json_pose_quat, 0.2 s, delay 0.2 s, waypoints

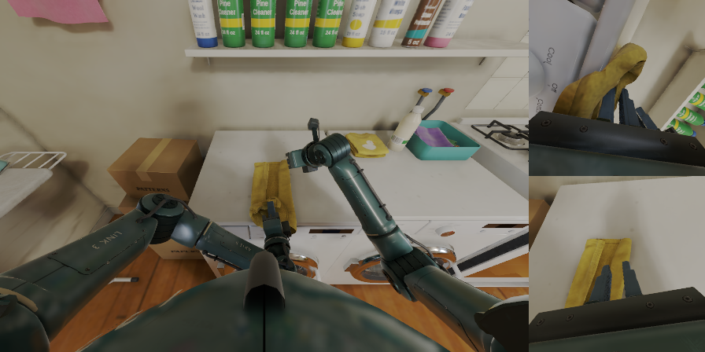R 574 -100 974, 67 25 -70, 34 -94 -1, 19. L 449 -23 877, 99 7 -13, 11 22 97, 9. Base. Head 0 45. Camera 111 0 1359, 71 0 -71, 0 -100 0
{"right": {"position": [0.574, -0.100, 0.974], "rotation": [0.070, -0.908, -0.156, -0.382], "gripper": 0.019}, "left": {"position": [0.449, -0.023, 0.877], "rotation": [0.498, 0.449, 0.604, 0.432], "gripper": 0.009}, "base": [0.000, 0.000, 0.000], "head": [0.000, 0.784]}

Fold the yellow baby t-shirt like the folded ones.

{"right": {"position": [0.574, -0.100, 0.973], "rotation": [0.071, -0.908, -0.153, -0.383]}, "left": {"position": [0.450, -0.023, 0.881], "rotation": [0.498, 0.449, 0.604, 0.431], "gripper": 0.017}, "head": [0.009, 0.783]}
